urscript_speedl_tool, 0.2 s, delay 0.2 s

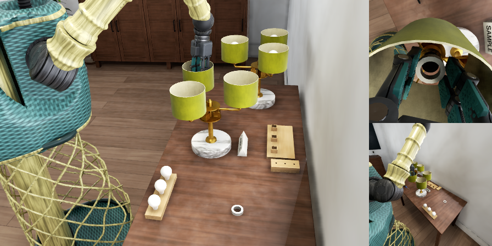R 20 636 1396, -12 99 -11, 68 0 -73, 38. Base. Camera 937, -4 53 84, 100 7 0

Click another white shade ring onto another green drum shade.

speedl(in_tool([0.000, 0.000, 0.000, 0.00, 0.00, 0.00]), a=5)
rq_move(192)
set_base([0.000, 0.000, 0.00])
